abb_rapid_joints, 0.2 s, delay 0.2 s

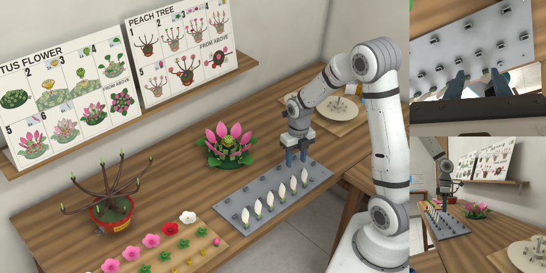R joints 30 23 123 -3 38 6, 411 -214 96, -8 1 -100, -56 -83 3, 47. Torso joints 453. Camera 59 990 1188, 40 -67 -63, -86 -52 1
MoveAbsJ [30.4,23.2,123.3,-2.6,37.8,5.6], vmax, fine, tool0;
g_MoveTo 47.2;
Set_torso [453.3];

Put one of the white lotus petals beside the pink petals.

MoveAbsJ [33.1,22.2,129.4,-1.8,31.8,-22.4], vmax, fine, tool0;
